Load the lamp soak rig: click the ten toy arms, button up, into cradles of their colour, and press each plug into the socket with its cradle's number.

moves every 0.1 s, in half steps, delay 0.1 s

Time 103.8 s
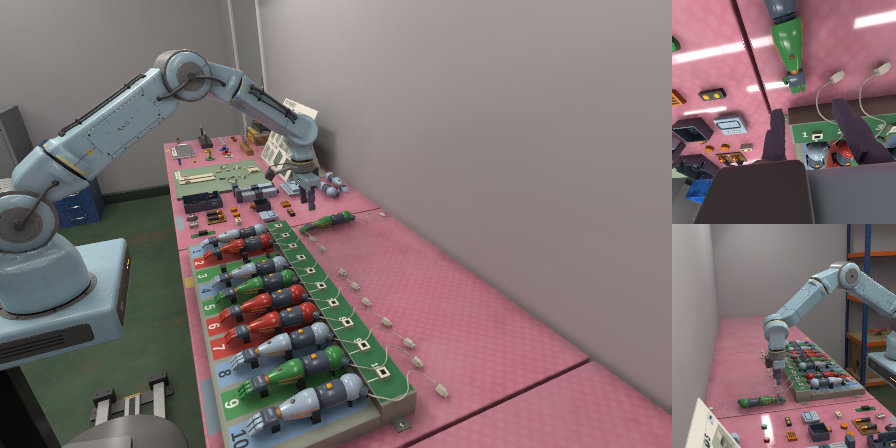C526 R477605515499600499545500411048e421514472

R561534538501498499500
R550532530
R535528522
R521516513
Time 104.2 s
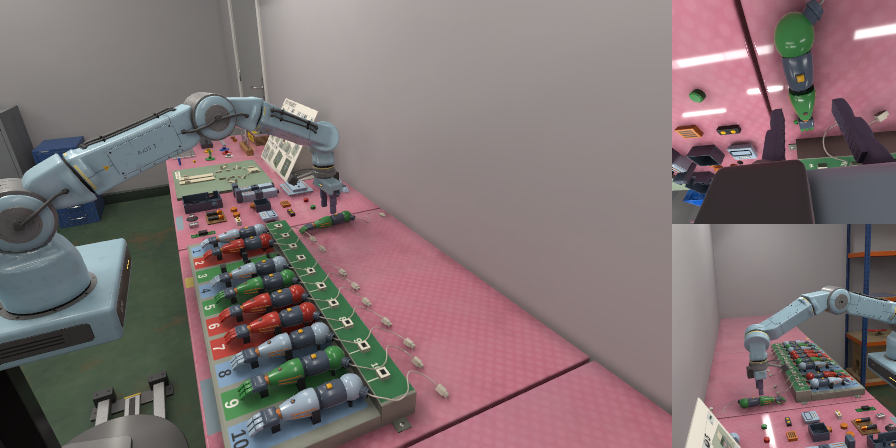C526 R491612523499600499547500412048e429535476

R510508507
hold
hold
R500500500
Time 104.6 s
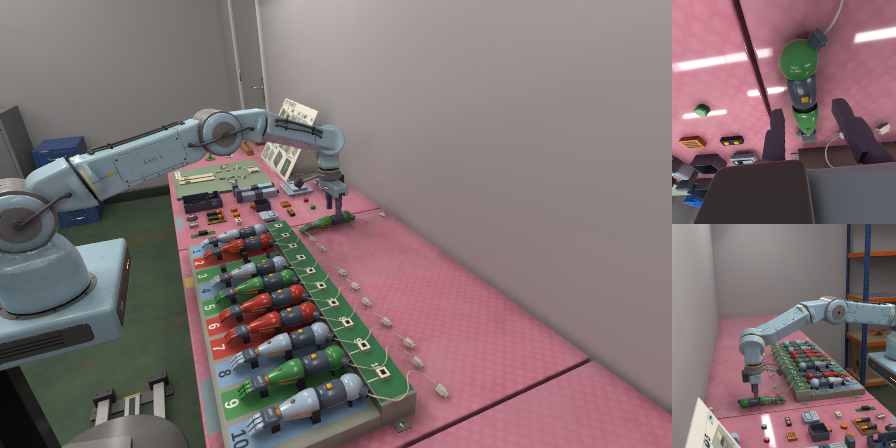C526 R493614525500600500547500411048e430542477

R501506499501498499497
R501516499
R502528496501498501497
R503538494
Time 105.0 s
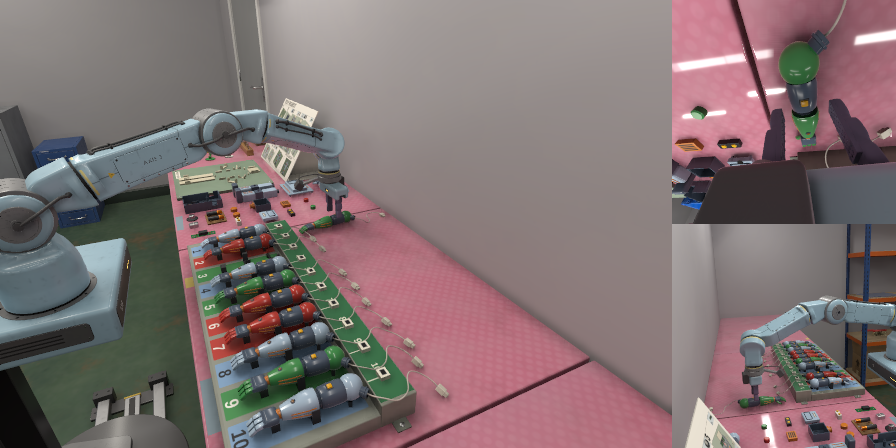C526 R494616524500600501547500412043e431542477

R503538494
R502528496501500499500
R502518496
hold
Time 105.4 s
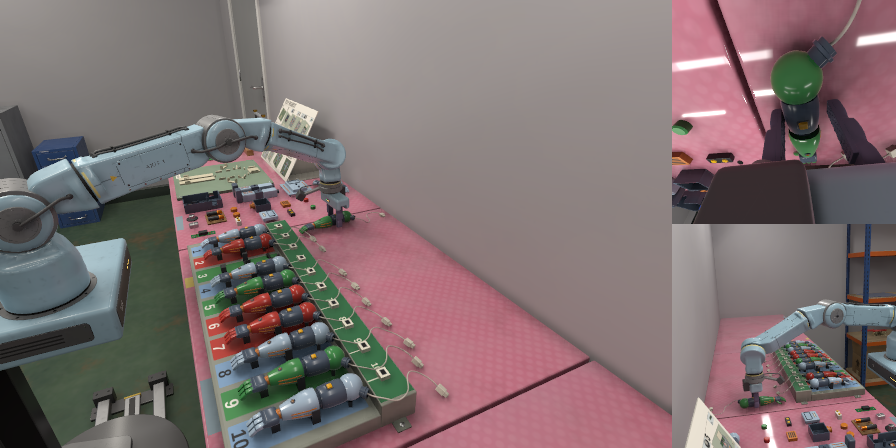C526 R494623523500600501548501412043e432546477

hold
R500498500500500500460
R500500500500500500460
R500500500500500500460
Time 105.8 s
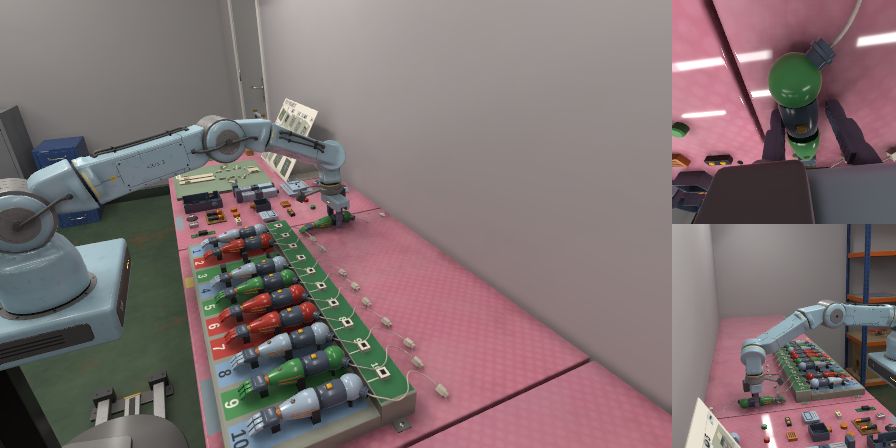C526 R494624523500600501548501412038e432546477

R500500500500500500468
hold
hold
hold
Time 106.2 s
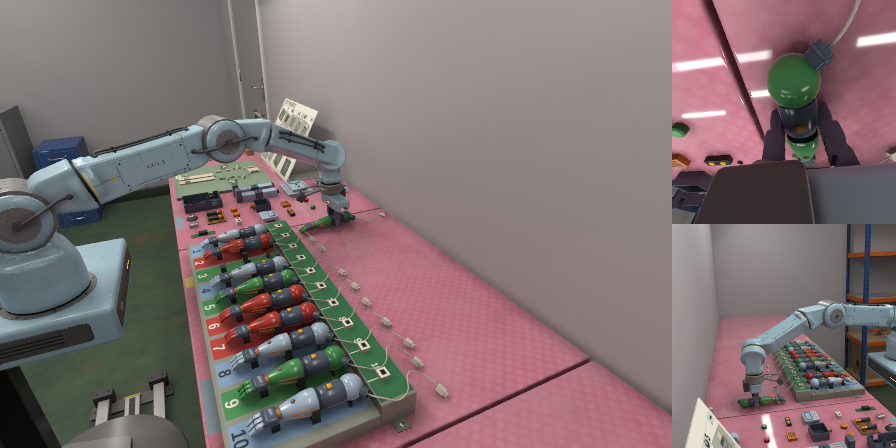C526 R494624523500600501548501412030e432546477

hold
R500480500
R500458500
R500428497
R503414489
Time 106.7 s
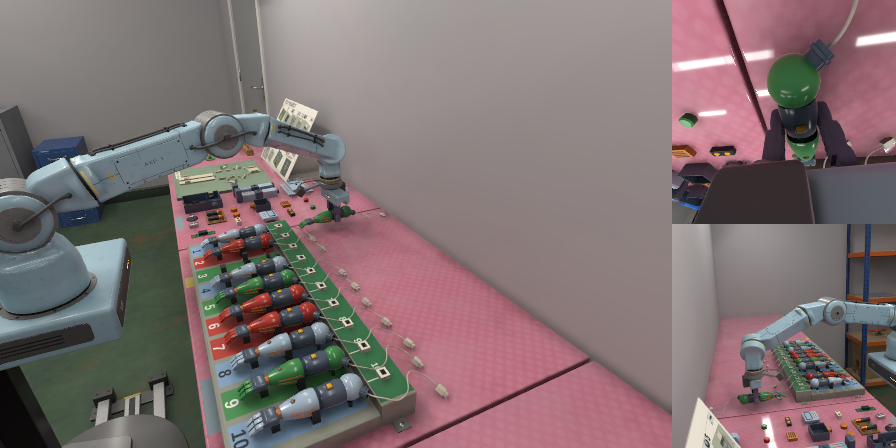C526 R494618523500600502548501412030e432543476

R512432455497502500500
R520462420497506503500
R527484400497506503500
R525494396499506501500
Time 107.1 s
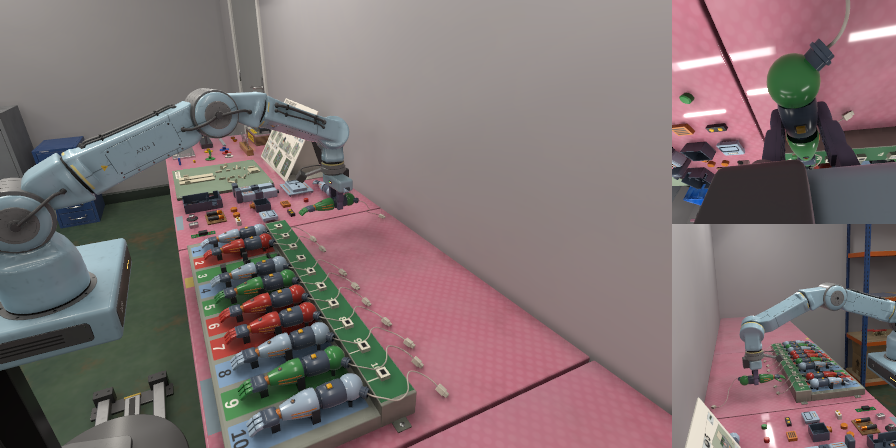C526 R497605511499600500545501411030e431530471

R521500394497508500500
R514500393497508500500
R485500403499506501500
R454502417
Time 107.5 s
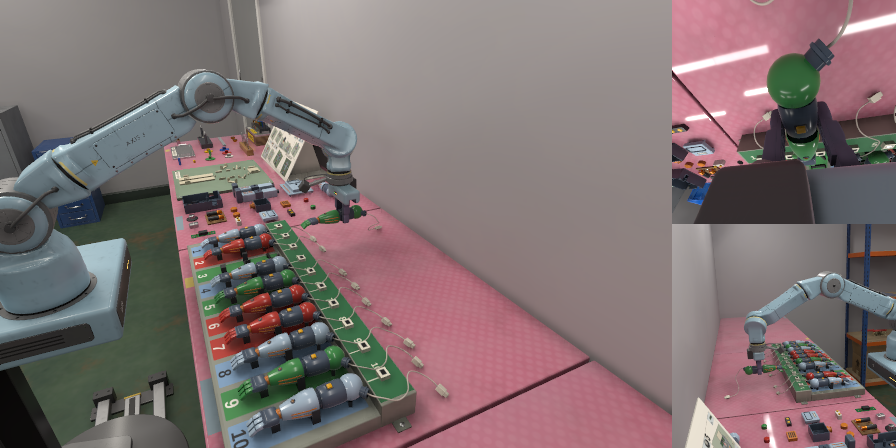C526 R500605487499600499541499409030e434520459

R427504434499502501500
R409506445
R402506455
R401506456
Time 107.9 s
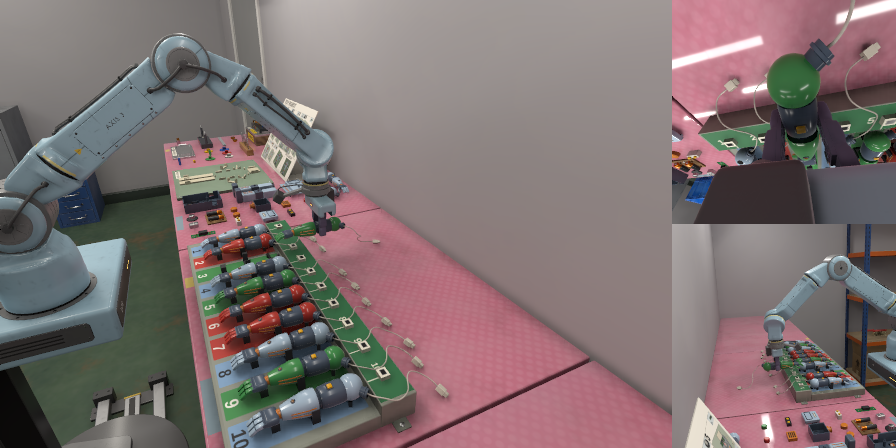C526 R483606474499600499539499408030e427504451

R399506455
R401506454
R404506457
R412506460
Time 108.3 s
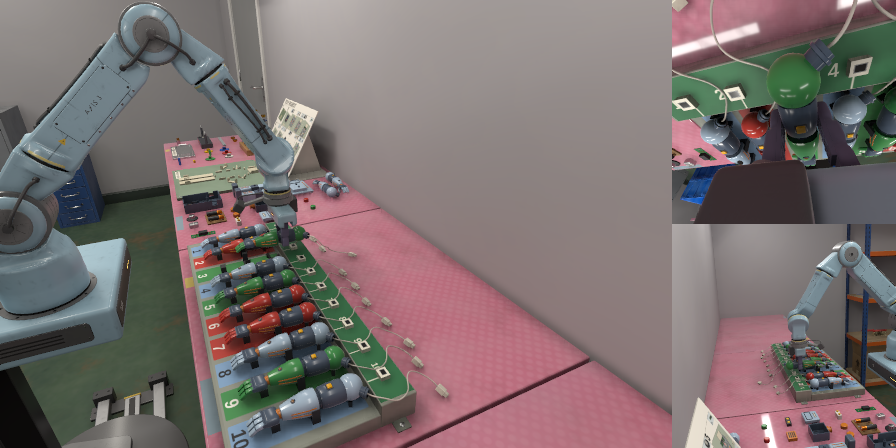C526 R461607464499600499539499408030e418492447

R429504468
R455502479
R476502489
hold
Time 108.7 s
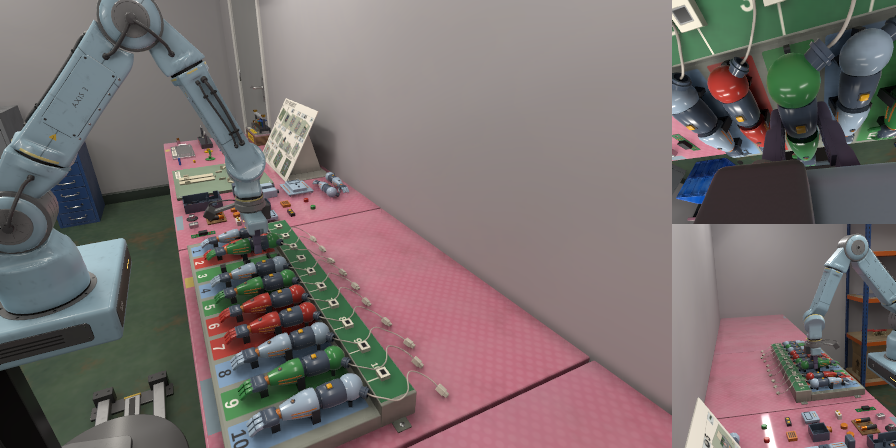C526 R448608459498600499539499408030e412486444

hold
hold
hold
hold
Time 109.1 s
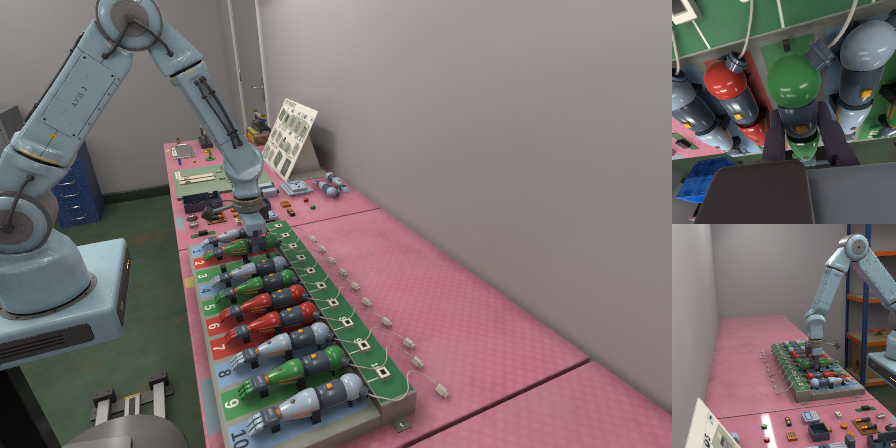C526 R447608459498600498539499408030e412486444

hold
hold
hold
R500514500500498500500
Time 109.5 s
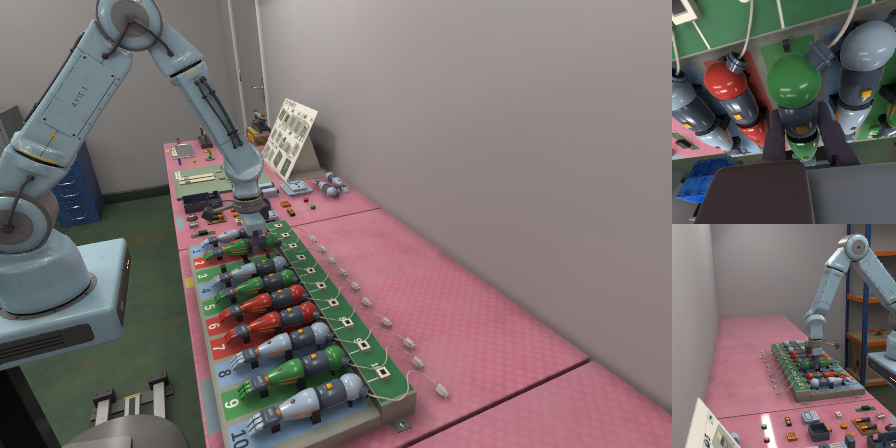C526 R447608459498600498539499408030e412486444

R499528501501498499500
R499536501
R500534500
R500530500
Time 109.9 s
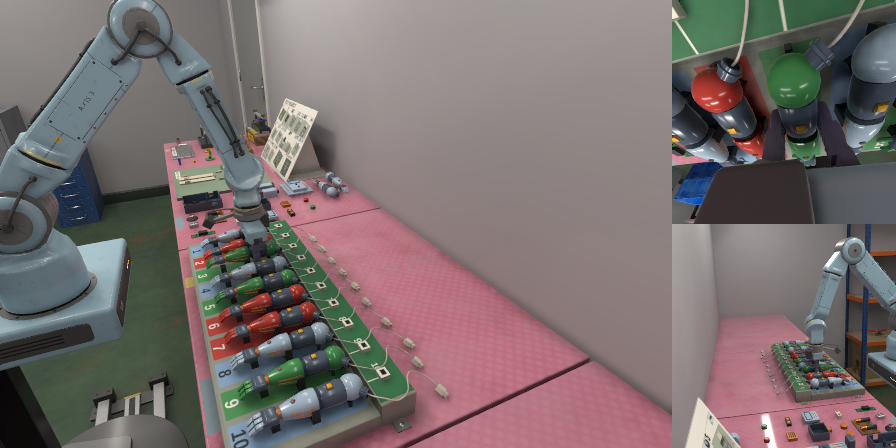C526 R447614459499600499540500408030e415489445

R500522500
R500518500
hold
hold
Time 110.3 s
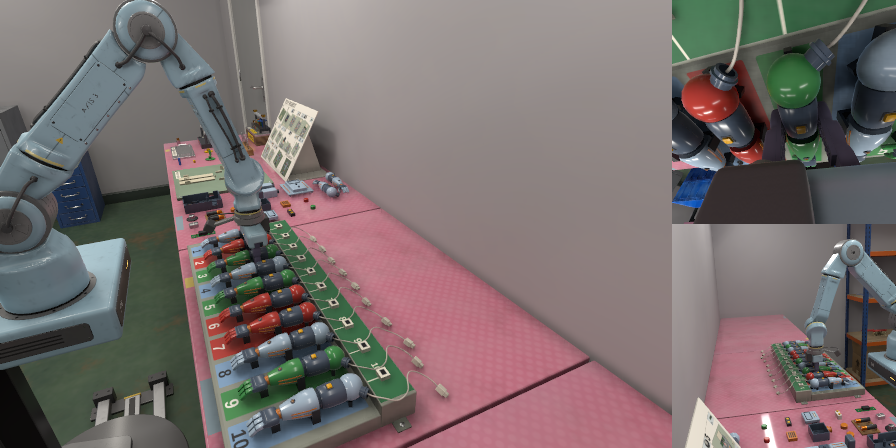C526 R447616459499600499540499408030e417491446

R500508500
R500500500500500500500
R500498500
hold
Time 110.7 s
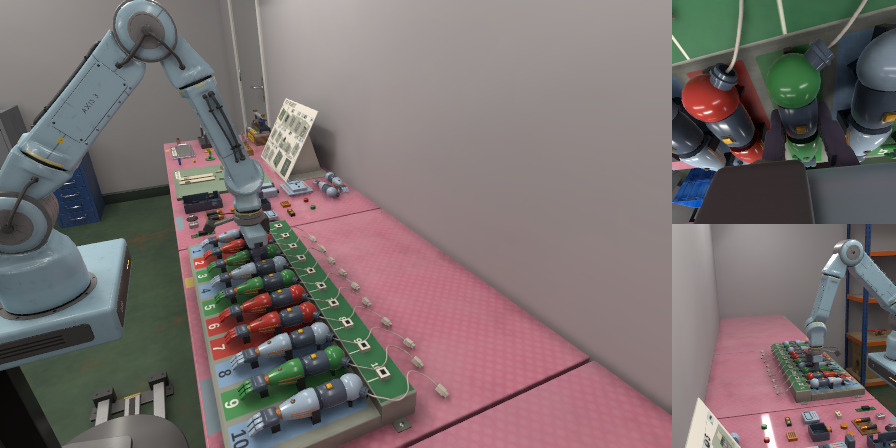C526 R447616459499600499540499408030e416490446

hold
R501500499
R501502499499500499510
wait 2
R501502499
hold
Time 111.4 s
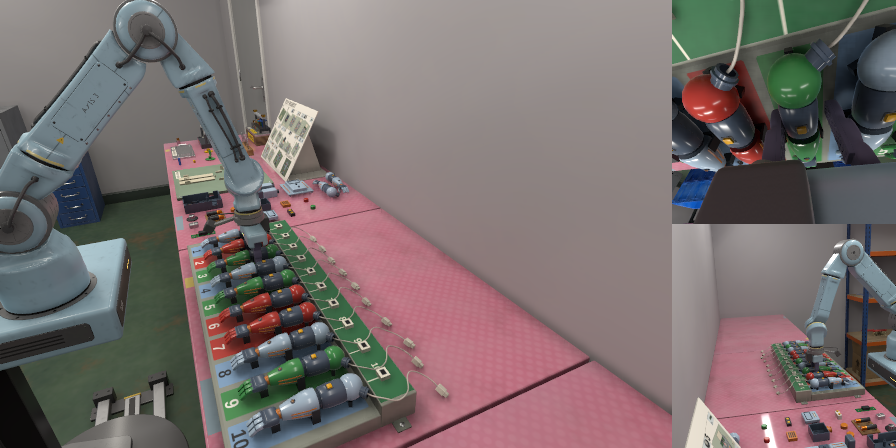C526 R447616459500600499540499408041e416490447

hold
R500498503
R497494506
R497480506
R500462503
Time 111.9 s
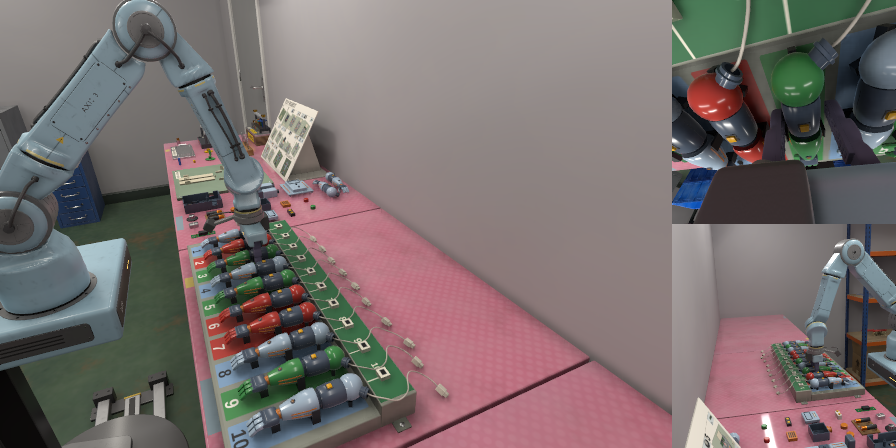C526 R447615460500600499540499408041e416490447

R504438504500502500500
R508428509497506497496
R521448522493516493500
R532478536492526488496
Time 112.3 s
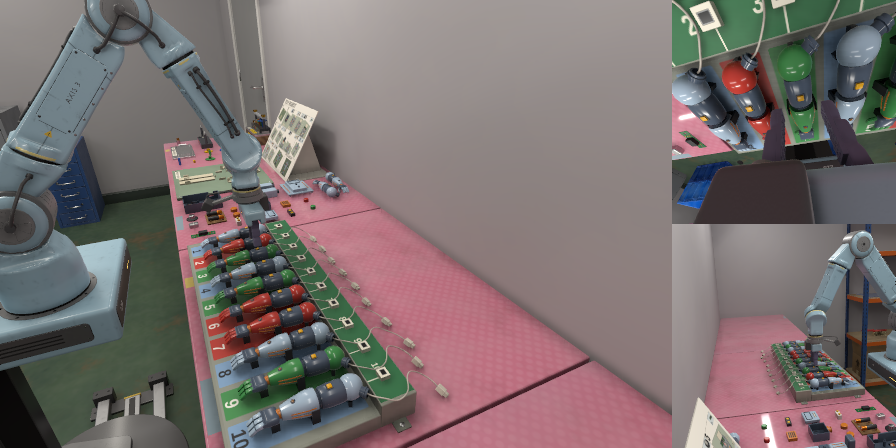C526 R449602461502600497537497407037e407483445

R540494545490532487500
R540498542489532486496
R540498542491532484500
R540498542491532484497
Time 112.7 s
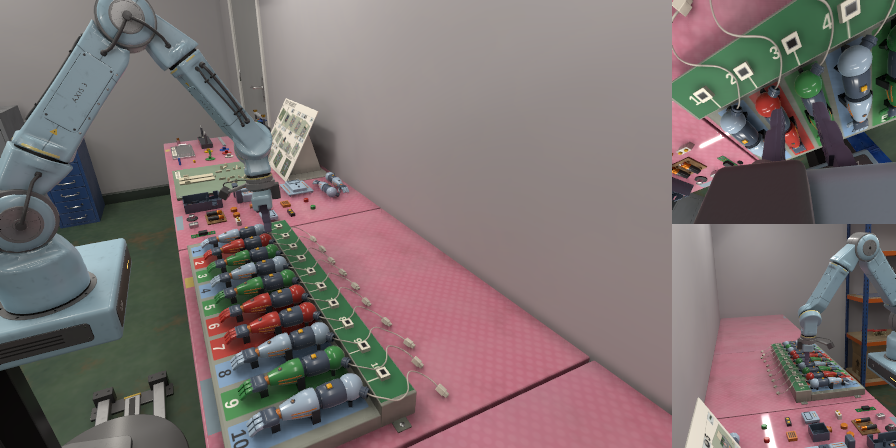C526 R457600470510599488513487402029e403486457

R539498541489532486500
R538500543489532486500
R537504542491532484500
R539512541491532484497
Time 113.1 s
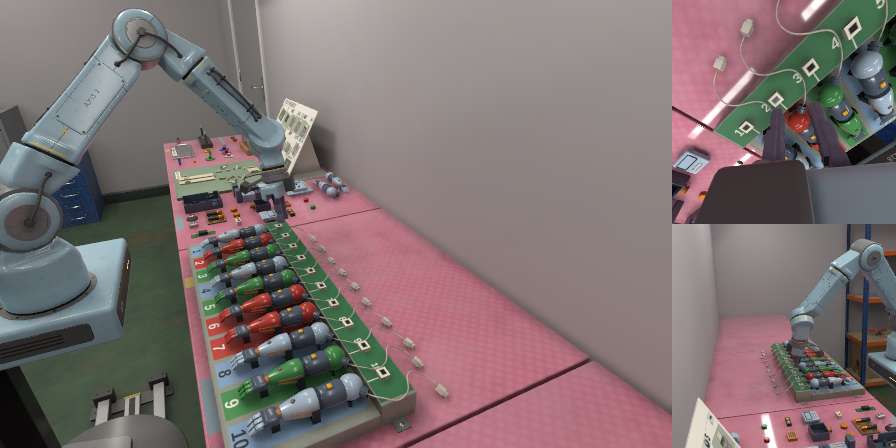C526 R466600479517596477487479403026e401494471

R539522541489532486500
R537532542489532486500
R537538542491532484500
R537544542492532486500
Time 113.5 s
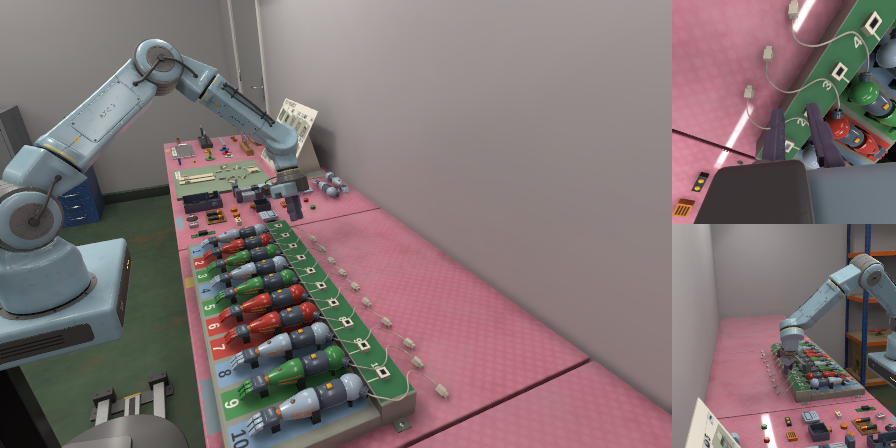C526 R476606489520591463458474413023e402512488

R537544539492530486500
R533540535490528487500
R523528527493520490500
R517520517496514493500
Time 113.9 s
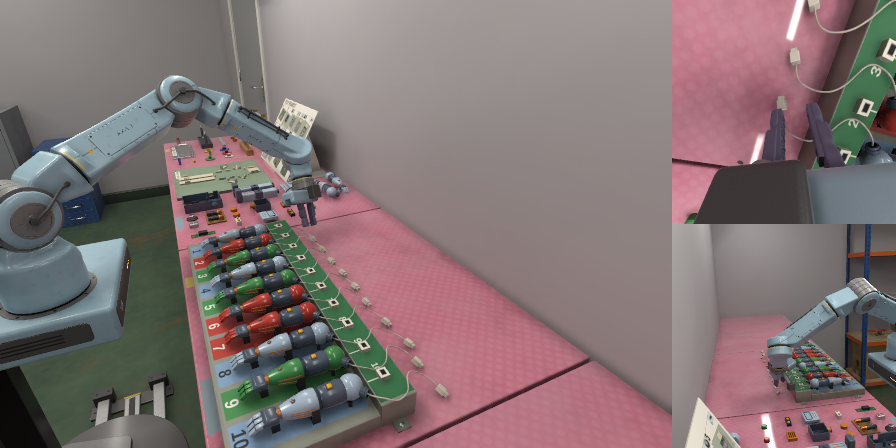C526 R482614496520586454440473425023e405528495

R510508507
hold
hold
R499500501
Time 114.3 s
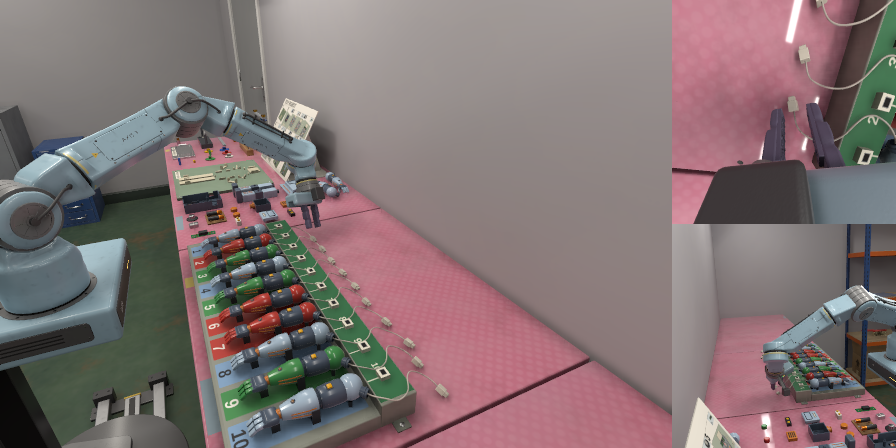C526 R484615498519585452436474428023e407534496

hold
hold
R499510499
R496522496499500499500
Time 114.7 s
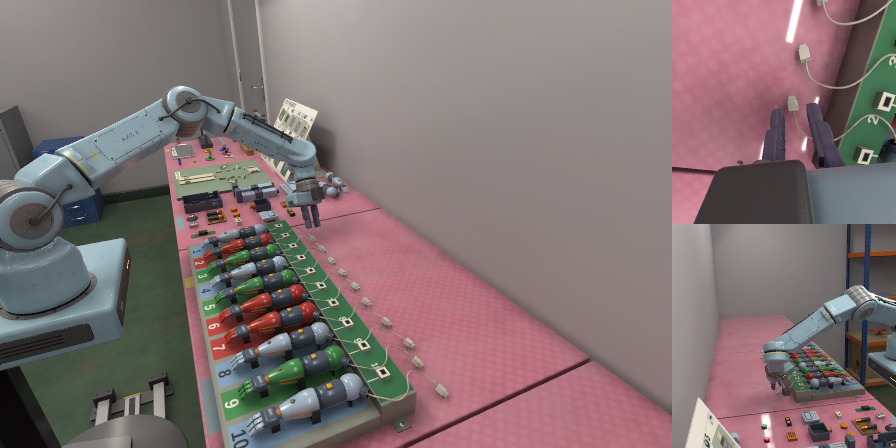C526 R484616498520585452436474428023e406534496

R494528494
R493528493500500497500
R493524493
R494516494
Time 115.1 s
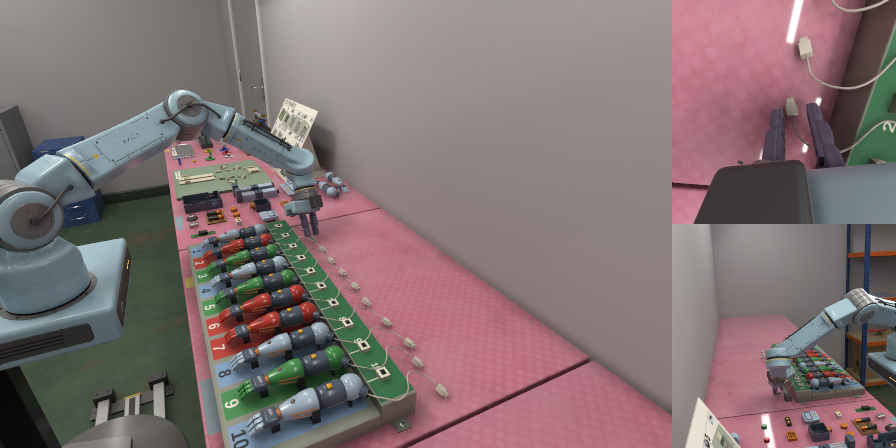C526 R483622497521585451436474428023e406536497

R499508496
hold
R500500500
R500500500500498500477
hold
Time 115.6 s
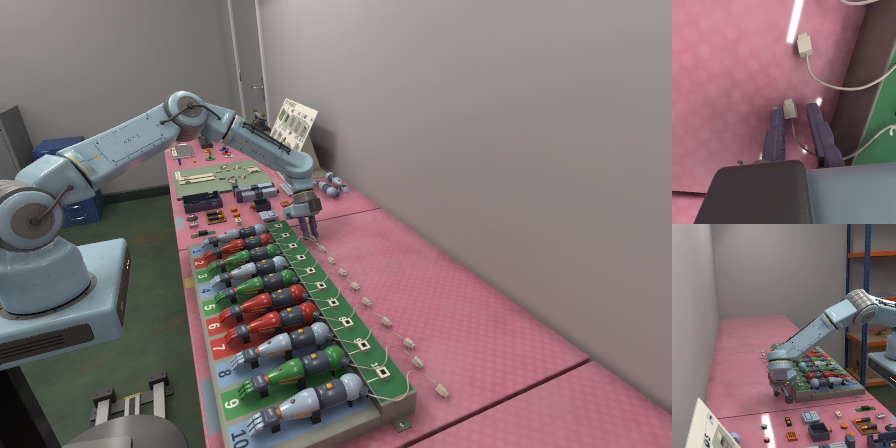C526 R482623496521585452436475428023e405537498

hold
hold
hold
hold
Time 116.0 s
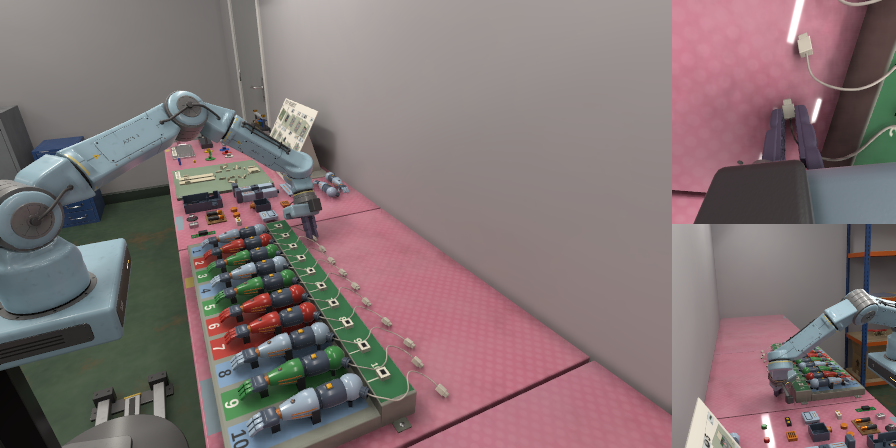C526 R482623496521585452436475427011e405537498

hold
hold
R501482504
R504466507501498504500
R500464508504492513500
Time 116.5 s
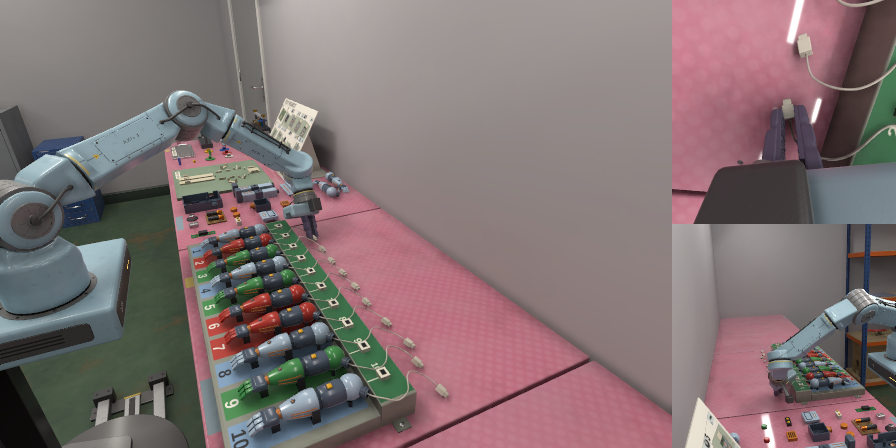C526 R482621497521585452437474427011e406534497

R497470506507486521500
R491474505508482526500
R489482503509482527500
R487484504511480529500
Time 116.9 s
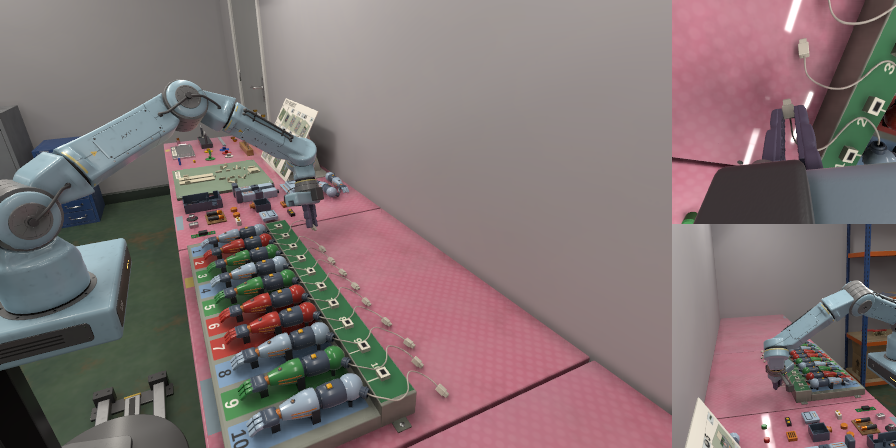C526 R482615498514589457447470421011e409529493

R489484503509480530500
R489484503509482530500
R489484503511482529500
R487482501511480529500
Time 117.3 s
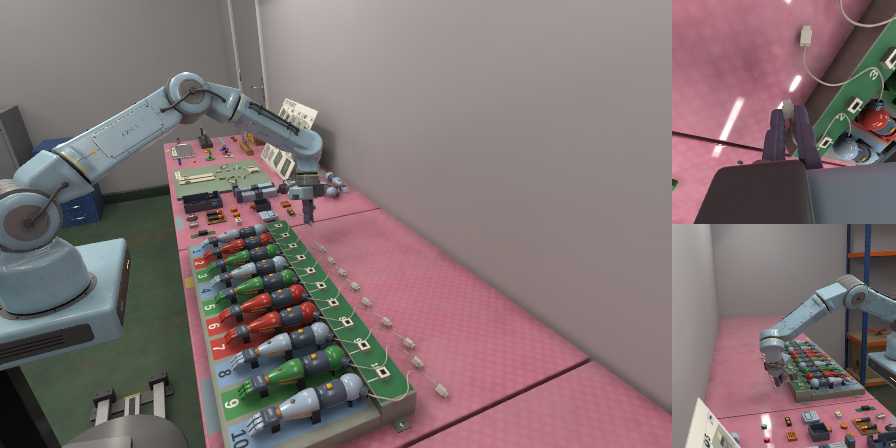C526 R479611499499594465467467412011e414524486

R486482502508480528500
R486486502508480528500
R484490501511482529500
R483494500511482529500
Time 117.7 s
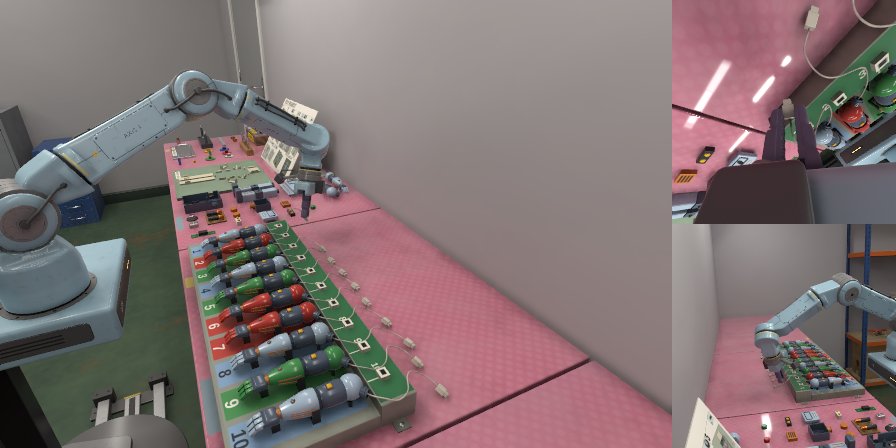C526 R476608499483594471488469406011e419523480

R482496498509480527500
R480498497508480528500
R477498497509480530500
R477500497511482529500
